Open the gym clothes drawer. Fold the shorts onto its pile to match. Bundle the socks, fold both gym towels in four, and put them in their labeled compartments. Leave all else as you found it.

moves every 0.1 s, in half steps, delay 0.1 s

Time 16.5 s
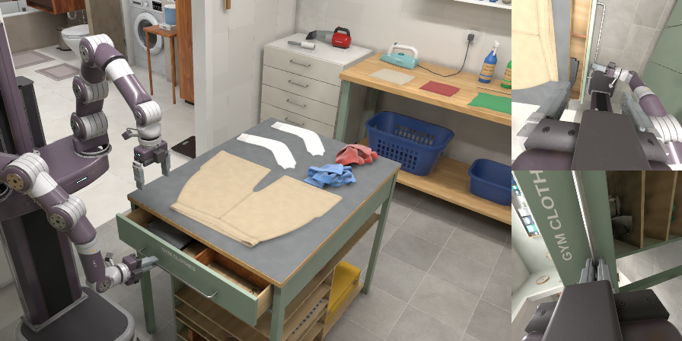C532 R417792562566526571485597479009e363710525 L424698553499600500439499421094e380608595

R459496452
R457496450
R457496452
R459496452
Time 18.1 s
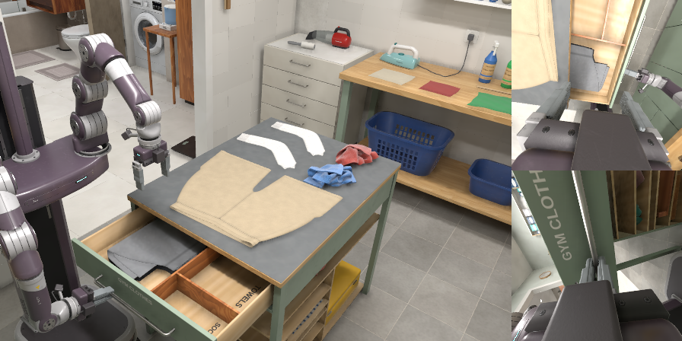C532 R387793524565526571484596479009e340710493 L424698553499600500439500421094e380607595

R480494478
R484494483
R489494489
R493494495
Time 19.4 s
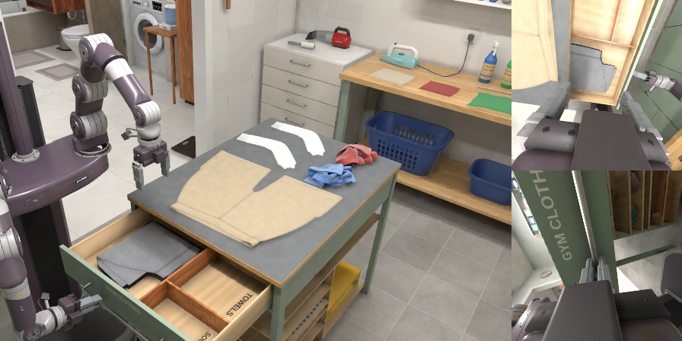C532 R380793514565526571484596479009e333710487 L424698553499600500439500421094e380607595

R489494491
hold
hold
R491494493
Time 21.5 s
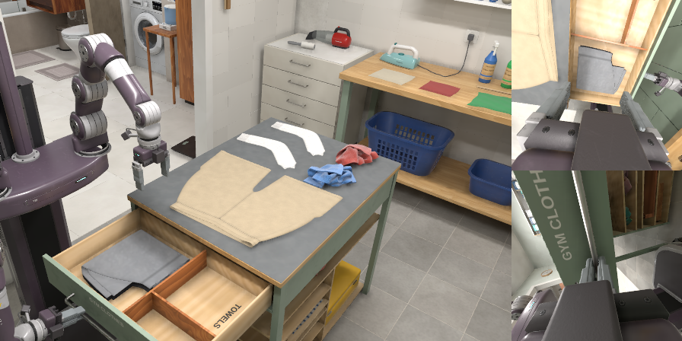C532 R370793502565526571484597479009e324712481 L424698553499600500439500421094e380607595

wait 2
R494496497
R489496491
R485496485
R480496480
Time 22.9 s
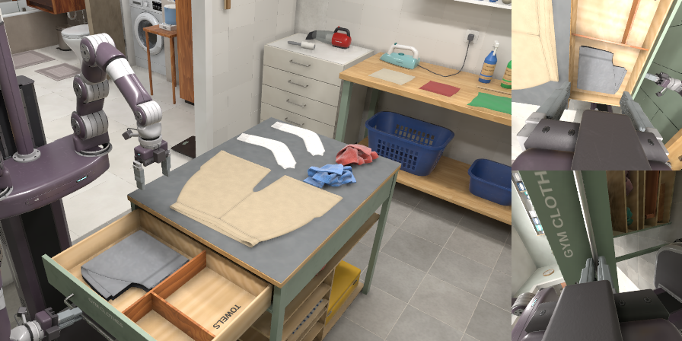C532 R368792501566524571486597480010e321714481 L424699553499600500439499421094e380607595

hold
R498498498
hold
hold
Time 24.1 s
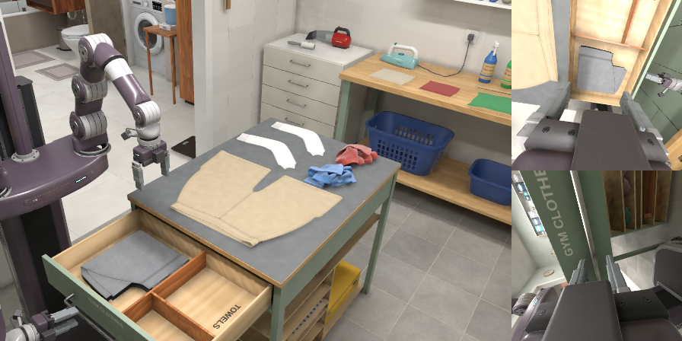C532 R366792498566525571484597481036e320713480 L424698553499600500439500421094e381607595

hold
R491496493
R485494485
R482488482498502500500
R482478482494502503509
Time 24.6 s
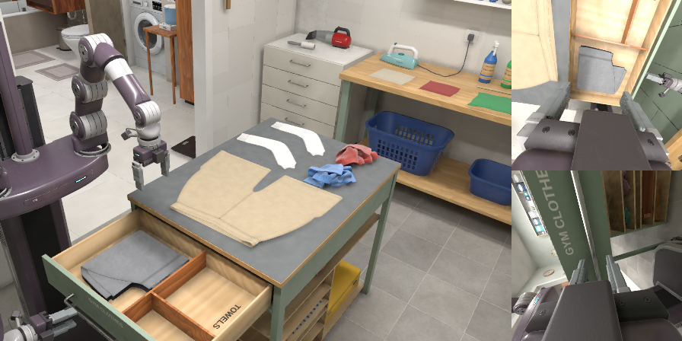C532 R365792496566525571484597481036e319713479 L424698553499600500439500421094e381607595

R483458488487504507500
R482438498481504510508
R482426506479506512500
R483420510477506514507
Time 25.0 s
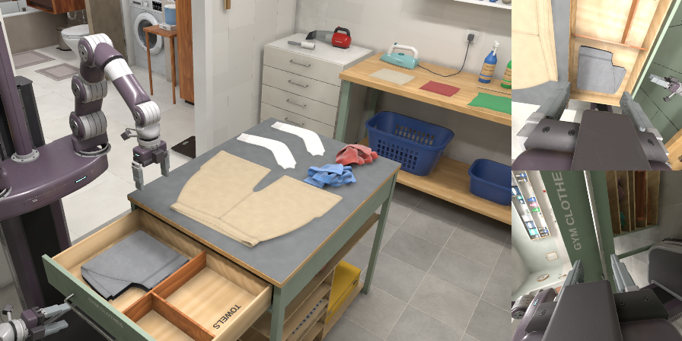C532 R361784493567534566479594473052e317699475 L424698553499600500439500421094e381607595

R485420515477504514500
R488422519479502514508
R492424523479500514500
R496426524479500514503e509388547 Le500500502
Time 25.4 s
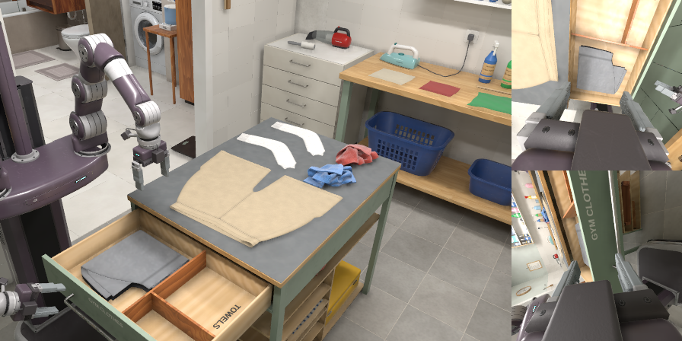C532 R358768495565551556468586459067e316671477 L424698553499600500439500421094e381607595

R498440524483500512500
R498458520489500509500
R499478512
hold
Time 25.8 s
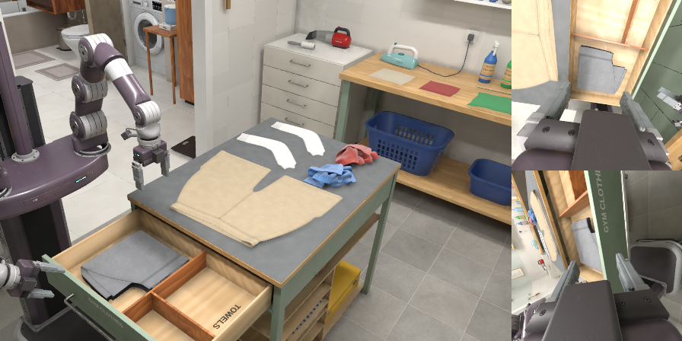C532 R358756499561563548461577449070e318652485 L424698553499600500439500421094e381607595

hold
R498498500500500500500
hold
hold
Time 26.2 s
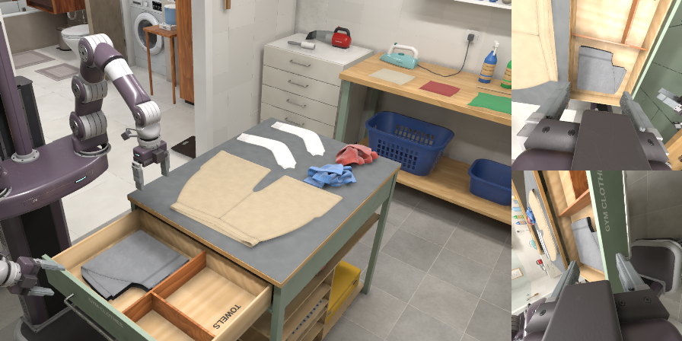C532 R358755500560563548460576449070e318651486 L424698553499600500439500421094e381607595

R506498499496500500500
R517498490490502501500
R532496477480504504500
R549490467469504507500e536462525 Le500500500
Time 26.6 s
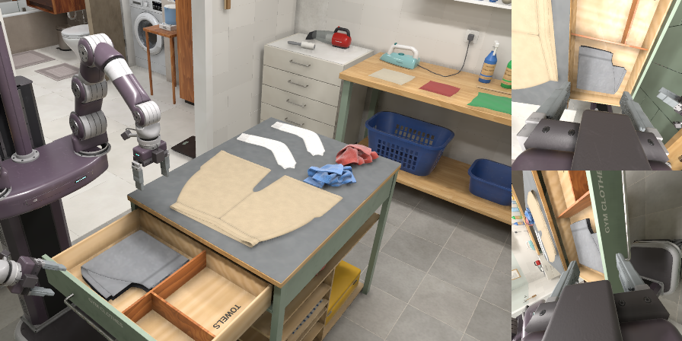C532 R359755499560565546460575447070e319650487 L424698553499600500439500421094e381607595

R561482462461506510500e548450536
R567474462453508512500e551440549 Le500502500
R567462466449510515500e549434568
R563450482450510519500e544428582 Le500502500
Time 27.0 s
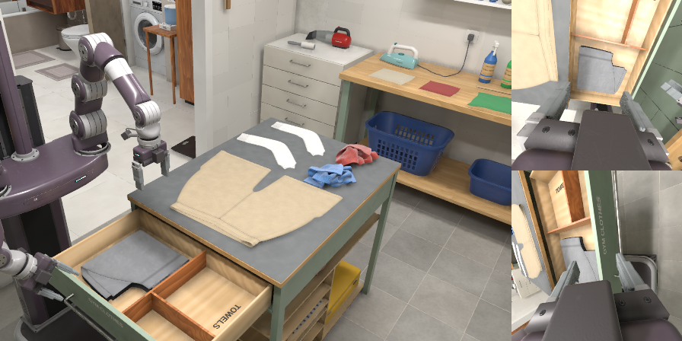C532 R371752490557579524453555432070e328640494 L424698553499600500439500421094e381607595

R550436501454510522500e537422593 Le502500500
R529432529462510526500e522424600 Le500506500
R507428556470510527500e500430602
R484432582481508530500
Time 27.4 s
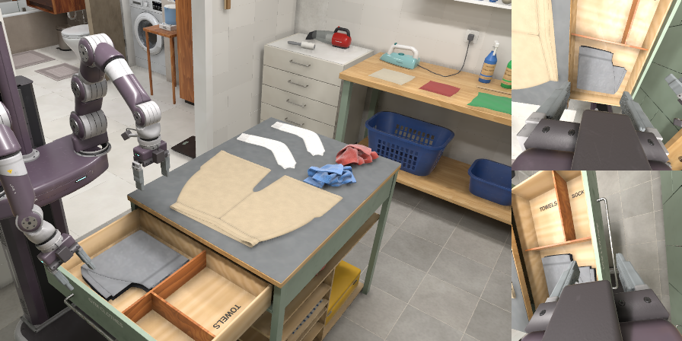C532 R382740491544589493441523422070e335625513 L424698553499600500439500421094e381607595

R460438604491506533500e470440591
R441446620501504534500e461446580 Le502502498
R430454629511500533500e454456565
R424464626517498531500
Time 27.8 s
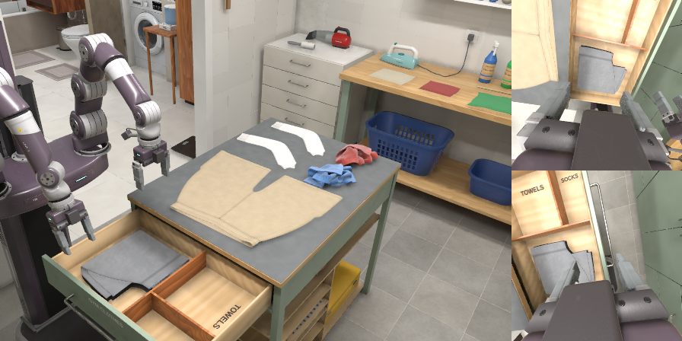C532 R376726511522596483435502424070e328612533 L424698553499600500439500421094e381607595

R426470613521496526500
R437476594520494520500
R450480571518494516500
R468488545511498511500
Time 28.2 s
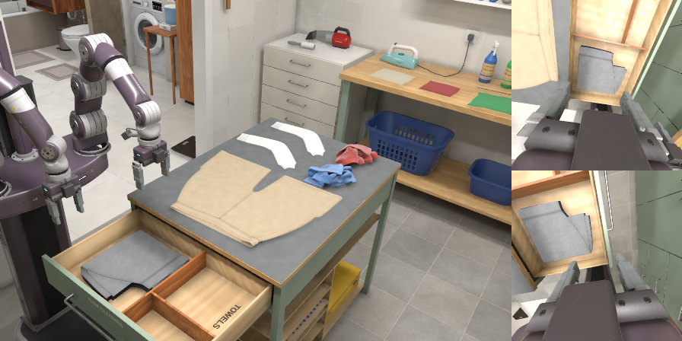C532 R361719535505600494437499422070e318605542 L424698553499600500439500421094e381607595

R488494519507500505500
hold
R500500498
hold
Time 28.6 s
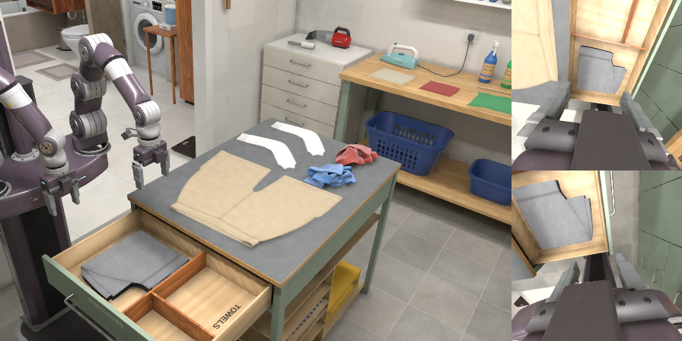C532 R357718541500600500438500421070e315604543 L424698553499600500439500421094e381607595

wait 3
R498500500
hold
R498500500
hold
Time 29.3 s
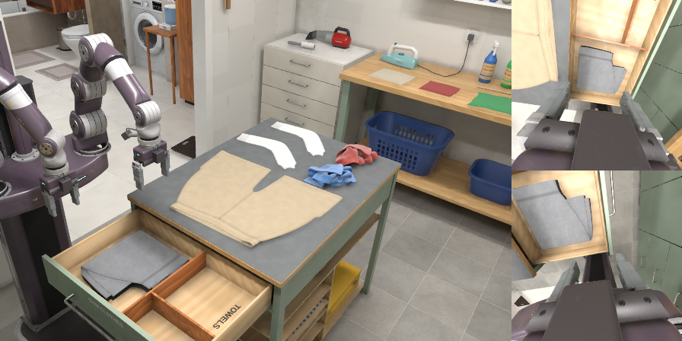C532 R357718541500600500438500421070e315604543 L424698553499600500439500421094e381607595

hold
B498501500
B489504500
B475508500
B460512500
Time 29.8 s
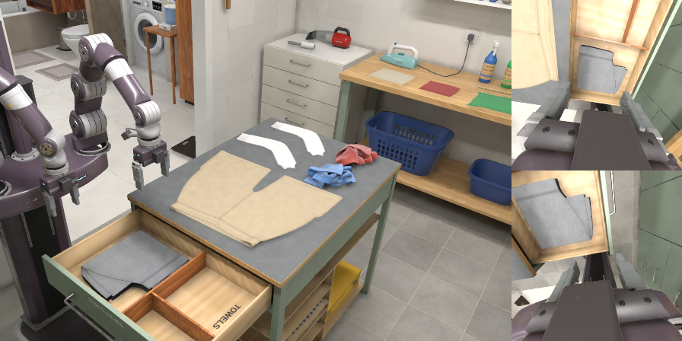C532 R356718542499600501438500421070e315605544 L423699554499600501439500421094e380607596

B450516499
B444518499
B444518500
B449517500
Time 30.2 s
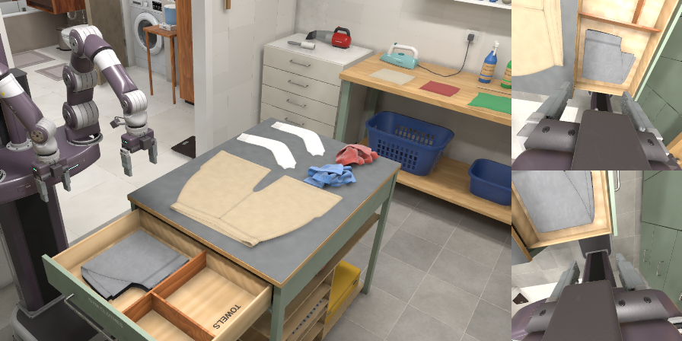C532 R342718562500600500438500421070e303604561 L409698574500600500439500421094e368607613

B459514500
B471510499
B486505500
B496504500
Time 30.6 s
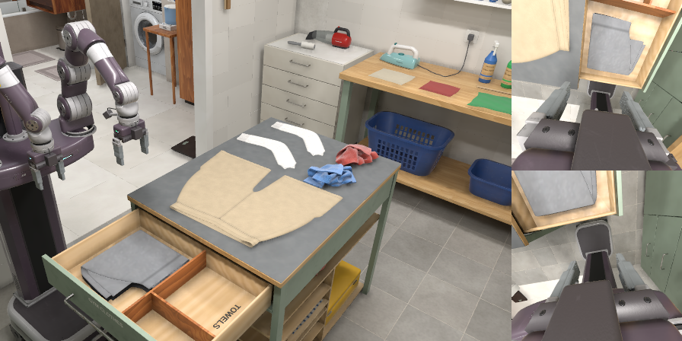C532 R333718576500600499438500422070e293605577 L400698588500600500439499421094e358607629

B501509500
B501518500
B500527500
B500535501
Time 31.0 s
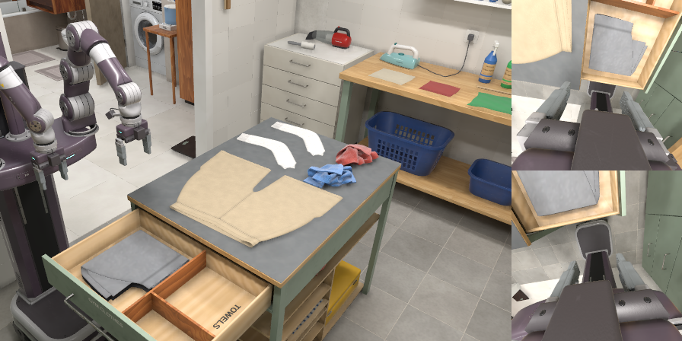C532 R336718578500600501438500422070e295605580 L403698590499600501439500421094e360607632

B500543501
B500549500
B500556500
B500561500
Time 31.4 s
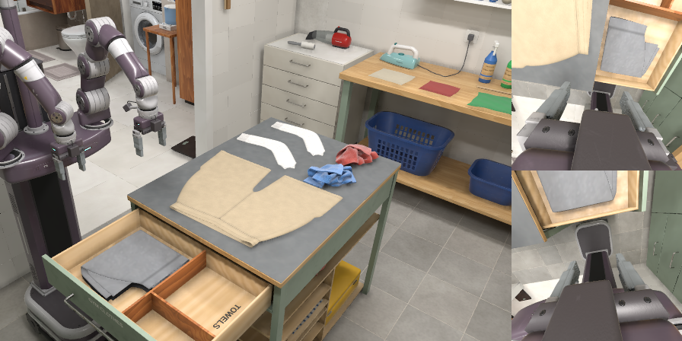C532 R348718594500600500438500421070e305605594 L415698606499600500439500421094e370607646

B500565501
B500568501
B500572501
B500573501
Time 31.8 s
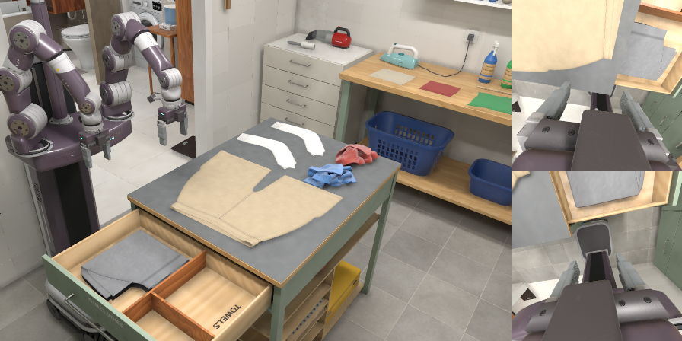C532 R365718616500600500438500421070e322605615 L432698628499600500439500421094e387607667

B500573501
B500573501
B500571500
B500569500
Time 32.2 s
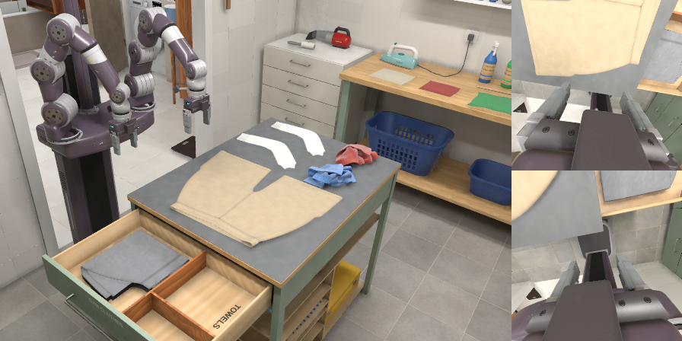C532 R385718640500600500438500421070e341605639 L451698653499600500439500421094e406607692

B500565501
B500561501
B500556501
B500550500
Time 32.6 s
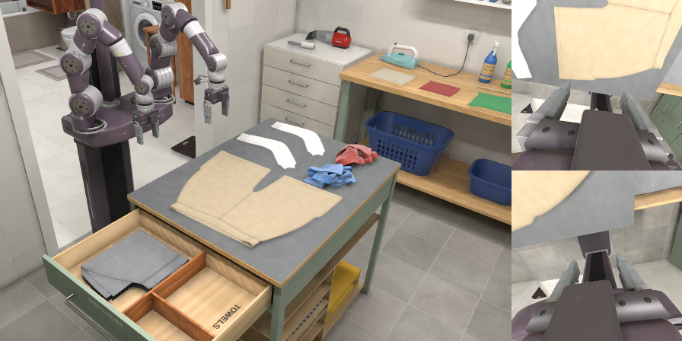C532 R401718662500600500439500421070e358605661 L468698674499600500439499421094e423607714

B500543500
B500536500
B499528501
B500520500
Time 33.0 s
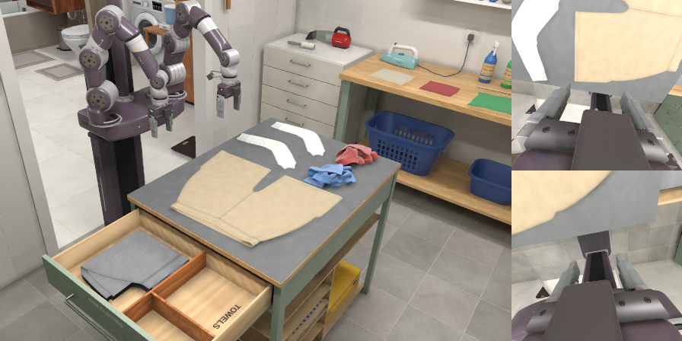C532 R412718676500600500439500421070e369605676 L479698688499600500439499421094e434607728

B500511500
B503504500
B511501500
B525503500
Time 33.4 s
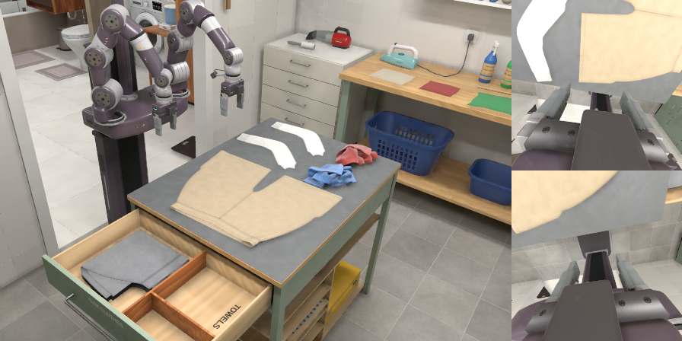C532 R414718679500600500439500421070e373605680 L481698691499600500439499421094e438607733

B539507500
B551509500
B558510500
B561510501
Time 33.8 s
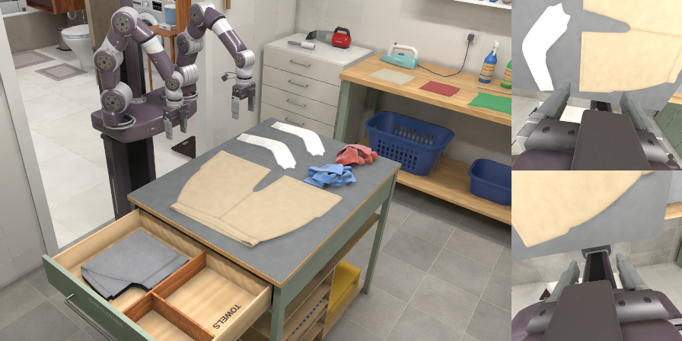C532 R430718670500600500439500421070e386605673 L497698683500600500439500421094e451607725

B559510501
B555510500
B546508500
B536506500
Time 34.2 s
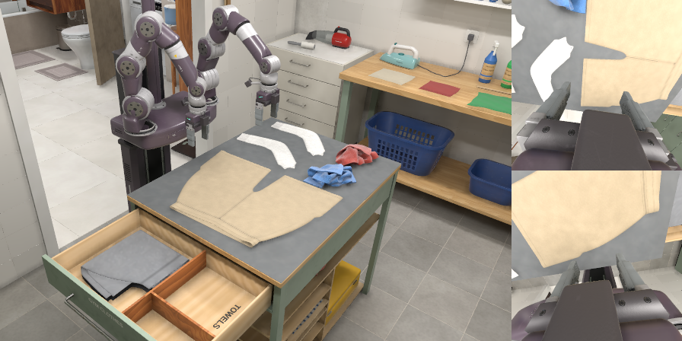C532 R452718658500600500439500421070e408605662 L519699671499600500439500420094e473607714

B523504500
hold
hold
hold
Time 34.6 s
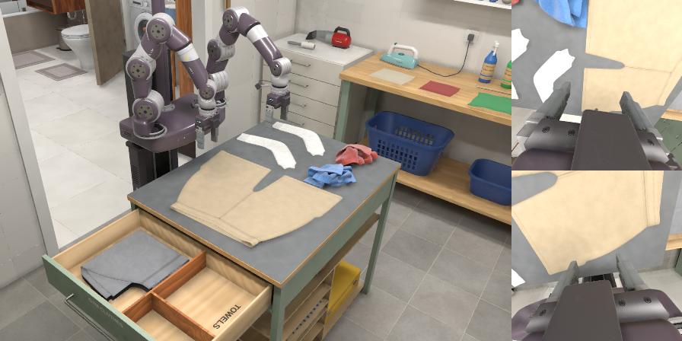C532 R460718655499600500439500421070e417604657 L526699667499600500439500420094e482607710

hold
hold
hold
hold
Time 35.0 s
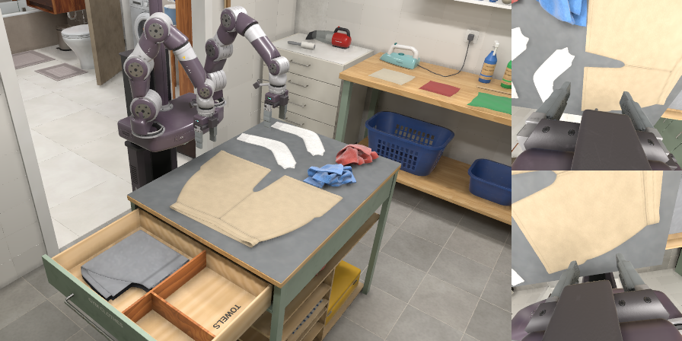C532 R459718655500600500439500421070e417605657 L526698668499600500439500420094e482607709

hold
hold
hold
R506500479 L513504493498500498500
